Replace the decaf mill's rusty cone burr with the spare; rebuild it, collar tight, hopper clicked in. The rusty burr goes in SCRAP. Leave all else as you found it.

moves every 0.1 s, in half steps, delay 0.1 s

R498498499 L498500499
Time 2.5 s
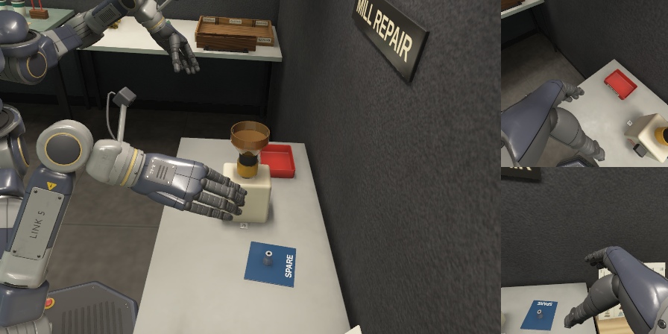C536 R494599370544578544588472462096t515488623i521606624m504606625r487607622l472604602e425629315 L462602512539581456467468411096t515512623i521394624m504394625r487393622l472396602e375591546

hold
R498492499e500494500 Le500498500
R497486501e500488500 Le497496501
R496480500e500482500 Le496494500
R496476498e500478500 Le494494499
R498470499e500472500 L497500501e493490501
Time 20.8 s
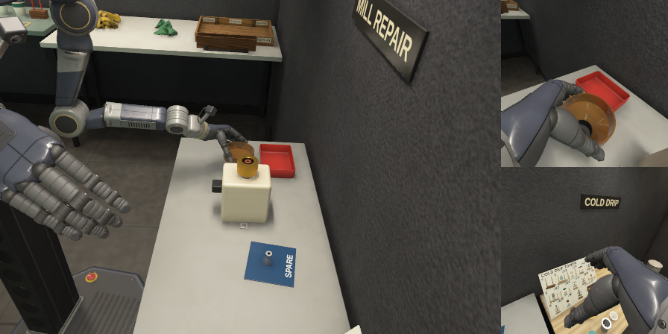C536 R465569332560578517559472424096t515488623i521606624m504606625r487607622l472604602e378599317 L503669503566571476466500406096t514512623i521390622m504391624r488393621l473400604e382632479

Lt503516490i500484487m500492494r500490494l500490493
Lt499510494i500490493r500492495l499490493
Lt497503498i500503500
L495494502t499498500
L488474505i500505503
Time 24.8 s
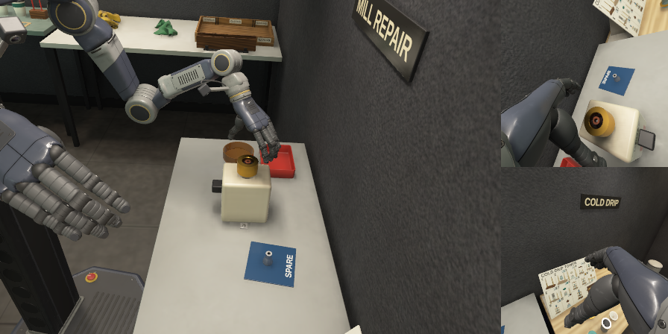C536 R464569332560578517559472424096t515488623i521606624m504606625r487607622l472604602e378599318 L511635459500600500427500569096t515524616i521382617m503382618r487381614l471385594e431625495

hold
L499502502
hold
hold
L499500502500546500500
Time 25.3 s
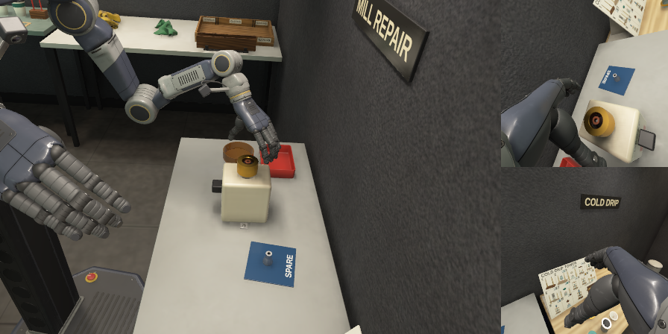C536 R465569332560578517559472424096t515488623i521606624m504606625r487607622l472604602e378599318 L511636459500600500427500569096t515524616i521382617m503382618r487381614l471385594e431625495

L499500502500590500500
L501498503500608500500
L501498503500608500500
L499496502498608499500
L497496501498608499500
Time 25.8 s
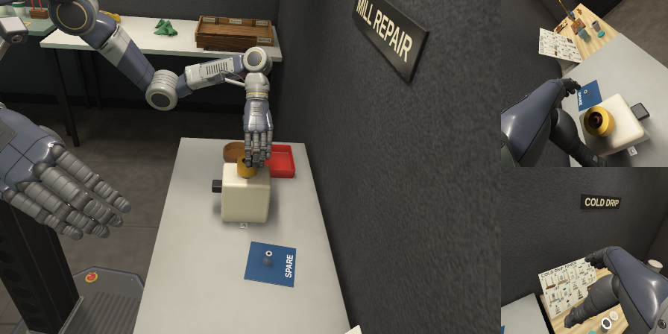C536 R465569333560578517559472424096t515488623i521606624m504606625r487607622l472604602e378599318 L511636459500600501513499599096t515524616i521382617m503382618r487381614l471385594e450611499

L497498501500608500500
L497498501500606500500
L497498501498594499500e557414475
L497500501498574499500e546416492
L498500504500542500500
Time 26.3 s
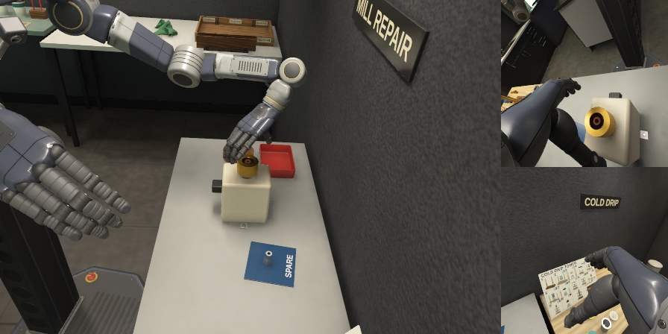C536 R465569332560578517559472424096t515488623i521606624m504606625r487607622l472604602e378599318 L511636458500600500583500555096t515524616i521382617m503382618r487381614l471385594e464594495

hold
L496500503
hold
hold
hold
hold
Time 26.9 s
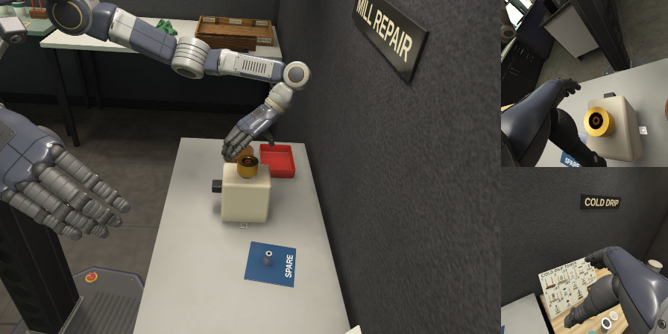C536 R465569332560578517559472424096t515488623i521606624m504606625r487607622l472604602e378599318 L511636459500600500589500545096t515524616i521382617m503382618r487381614l471385594e467587494

L496498503
hold
hold
L497498501
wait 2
Lt500498502i501503502m501502502r500509503l500501501
Lt500494504i502507505m502505504r500543502l501520511
Lt502491506i502510506m502509506r501572477l505556507
